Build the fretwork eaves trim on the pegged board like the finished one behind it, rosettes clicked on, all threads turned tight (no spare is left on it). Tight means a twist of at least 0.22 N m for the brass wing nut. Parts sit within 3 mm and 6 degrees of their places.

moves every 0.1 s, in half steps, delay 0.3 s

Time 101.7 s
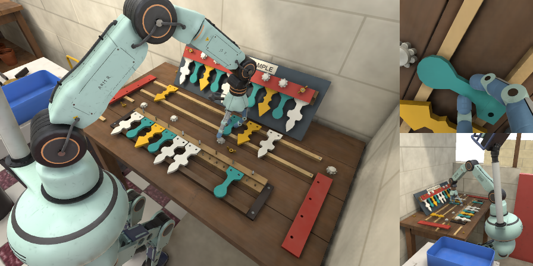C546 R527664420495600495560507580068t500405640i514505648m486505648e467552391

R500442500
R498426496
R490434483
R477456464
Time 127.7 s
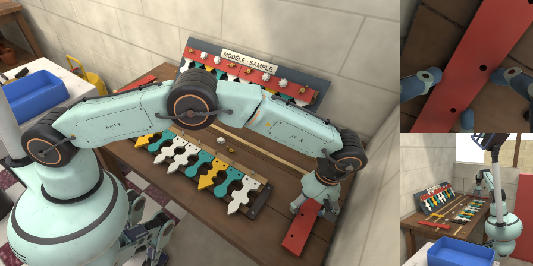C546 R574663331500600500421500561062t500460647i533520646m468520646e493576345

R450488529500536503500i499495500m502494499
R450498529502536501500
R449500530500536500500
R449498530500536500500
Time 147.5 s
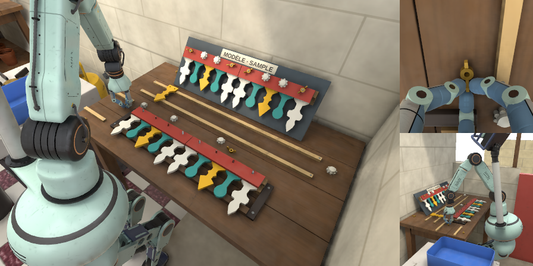C546 R411666455500600500593500538004t500491647i510506647m492505647e416533404

Rt500508495i490493494m509494493
Rt500510494i489493493m511493492
Rt500509495m510494494
R500490500
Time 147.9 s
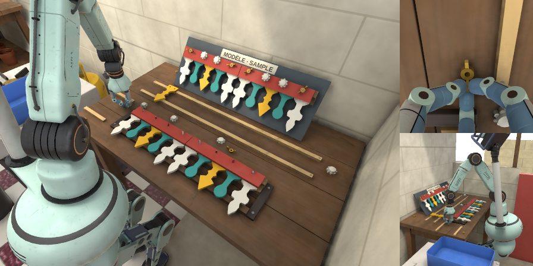C546 R411666455500600500593500538002t500492647i509506646m493504647e416533404

R503474500i490493494
R513450492
R532430483
R552434471
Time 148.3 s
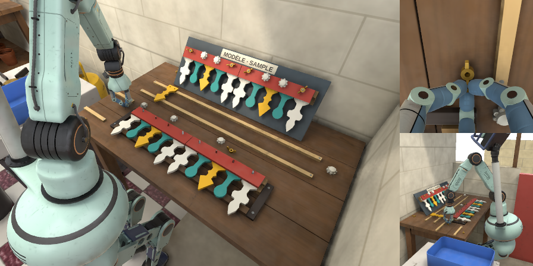C546 R411664455500600500593500538000t500493646i508506646m494504646e416533404

R574456457499500502500
R589478450
R594492446500498500500
R581498452
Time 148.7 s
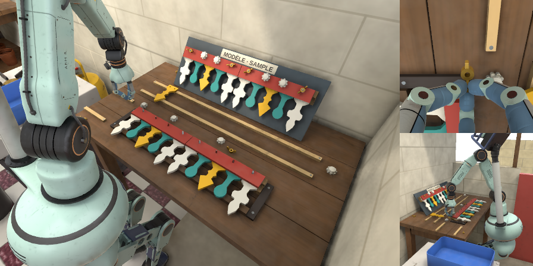C546 R420651450500600501592500538000t500493646i508506646m494504646e418526392

R559500465
R533502481
hold
R503500500
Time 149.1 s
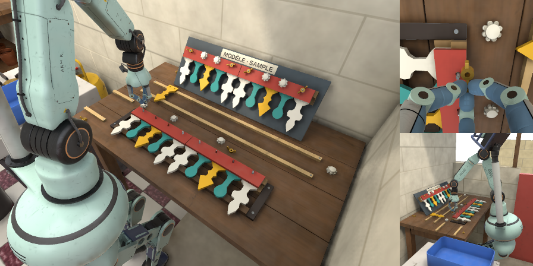C546 R439649438499600501592501539000t500493646i508506646m494504646e422523382

hold
hold
R492504490498500499500
R487510481
R488512482
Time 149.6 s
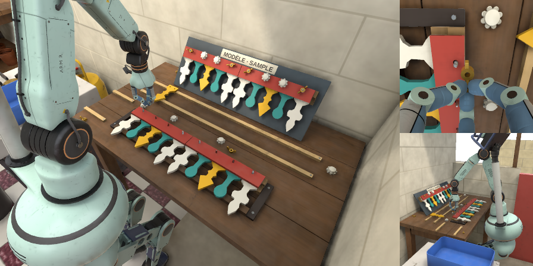C546 R441649437500600500592500539000t500493646i508506646m494504646e423523382

R492512490
R496514495
R498516499
R499518502
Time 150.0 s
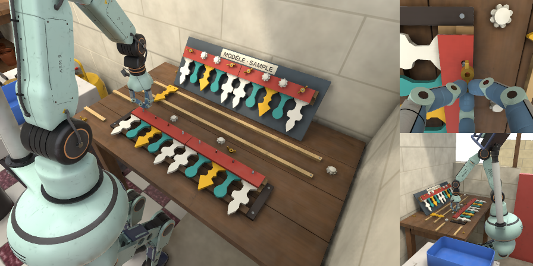C546 R439651435500600500592500539000t500493646i508506646m494504646e422523382

R499516502
R500510500i491492494m509493494
hold
hold
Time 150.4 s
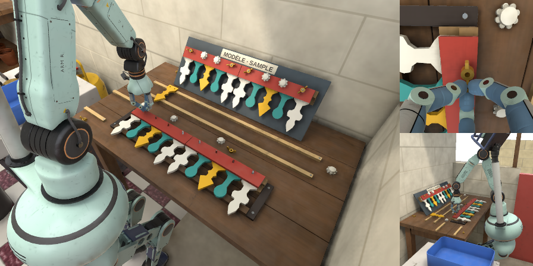C546 R439654434500600500592500539000t500493646i508506646m494504646e423524384

R506502502t500507497i493495496m506495496
R512502504t500502499i497498499m502498499
R512502504t500499500i501501500m499501500
R508504503t500498499i503503500m497502500
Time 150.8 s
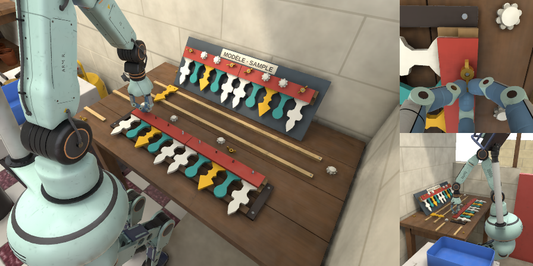C546 R439656434500600500592500539000t500493646i509505646m494503646e423524385

R506504502t500498498i505504500m494504500
R505502503t500485498i514509501m485509501
Rt500478498i515509501m482510501
R500500503t500480498
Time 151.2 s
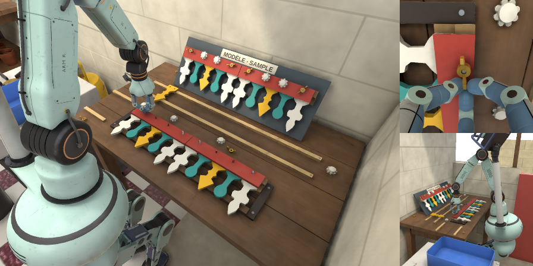C546 R440656434500600499592500539004t500488648i509505646m494503645e424525386

R494500505t500493500i506503500
R488500511t500502501m497502500
R482500526
R481500541
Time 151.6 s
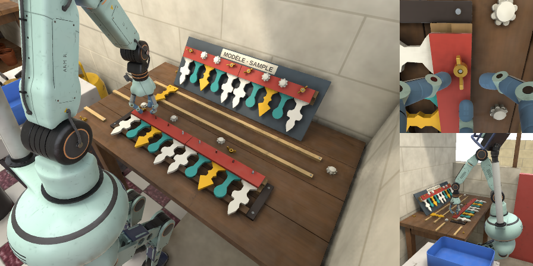C546 R441656435500600500592500539041t500468645i524514647m477513646e424525386

R502502546
R530502538
R547500513
R548498485
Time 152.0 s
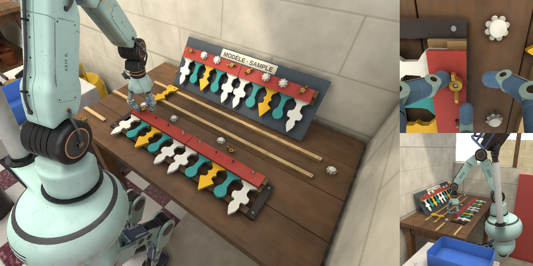C546 R437656440500600499592500539044t500470646i526515647m474515646e424526389

R530500460t500504499
R504500449t500505499
R474500457
R453500477
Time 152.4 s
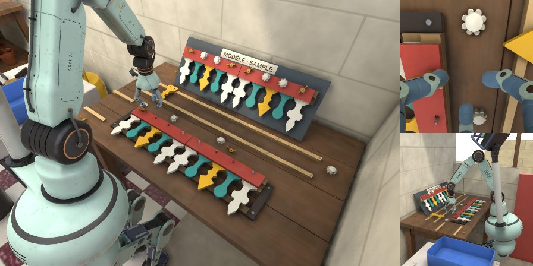C546 R445656444500600500592500539046t500467647i526515647m474515646e427528391

R451500507t500497501
R463502535t500495502
R493502549t500494502
R520500548t500496501
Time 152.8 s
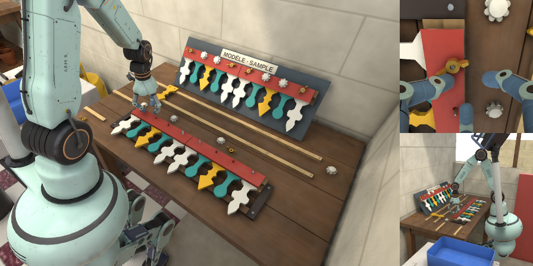C546 R442656436500600500592500539040t500475645i526515647m474515646e425525386

R542500524t500499500
R550500499
R538500470t500503499
R516500453t500505499
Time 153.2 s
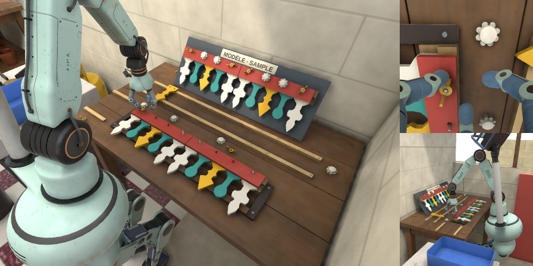C546 R439656444500600499592500539046t500467648i526515647m474515646e425527391

R485500452t500505498
R461500465t500502499
R450500494
R455502522t500496501
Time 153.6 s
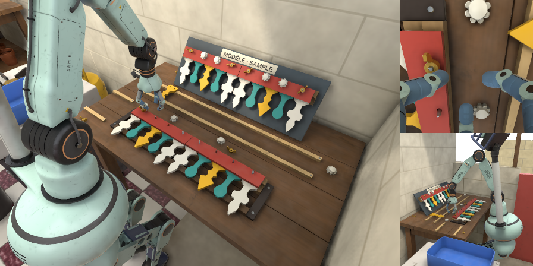C546 R446656438500600500592500538043t500471646i526515647m474515646e426526388

R479502544t500495502
R508500552t500496502
R533500536t500498501
R549500510t500501500
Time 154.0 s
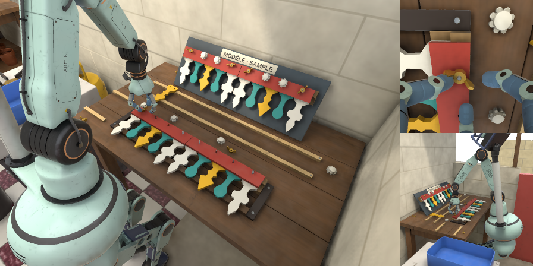C546 R438656439500600499592500539043t500472646i526515647m474515646e424526389

R544500479
R527500458t500505499
R497500452t500505499
R471500458t500503499
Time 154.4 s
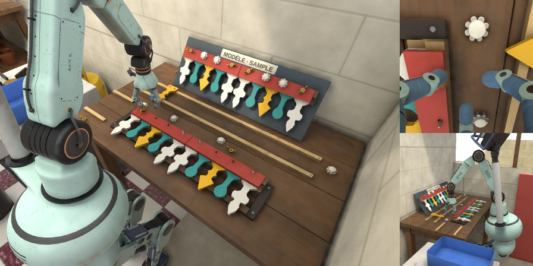C546 R443656445500600499592500539047t500465648i526515647m474515646e426528392

R454500482
R449502510
R469502537t500495501
R494500550
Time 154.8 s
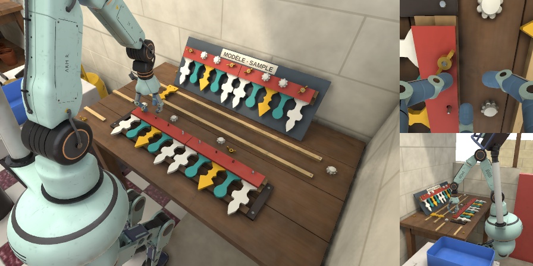C546 R444656436500600500592500538041t500474646i526515647m474515646e425525387

R523500543t500497501
R544502524
R547500492
R537500465t500504499
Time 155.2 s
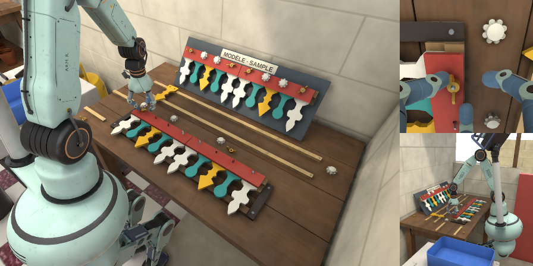C546 R438656442500600499592500539044t500469647i526515647m474515646e424527390

R509500453t500505499
R480500452
R458500473
R450500499
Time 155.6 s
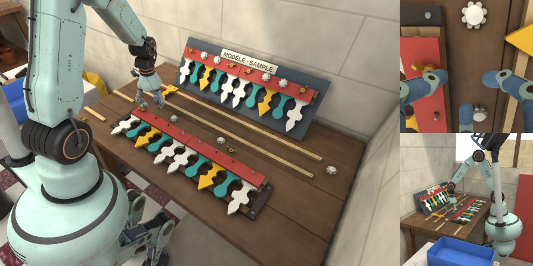C546 R447656441500600500592500538044t500469647i526515647m474515646e426527389

R460502528t500496501
R479502547t500495501
R506500543t500496501
R524500532
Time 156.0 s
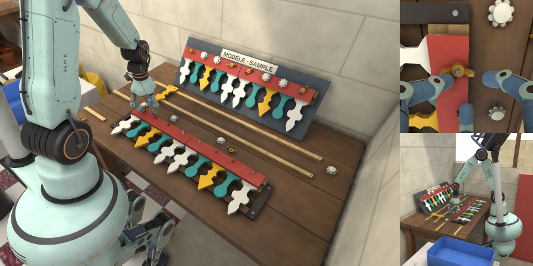C546 R440656436500600500592500539041t500474646i526515647m474515646e424525387

R528500515
R525500506t500504499
R519500501t500507498
R514502498t500510498
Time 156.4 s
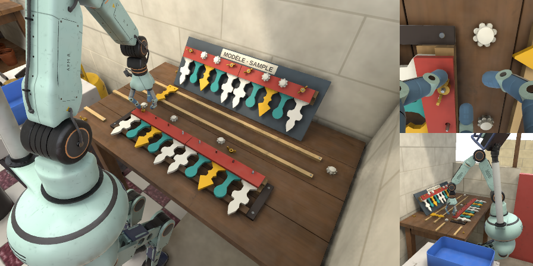C546 R439656444500600499592500539047t500465648i526515647m474515646e425528392

R510502497t500513497
Rt500515497
Rt500517496
Rt500518496
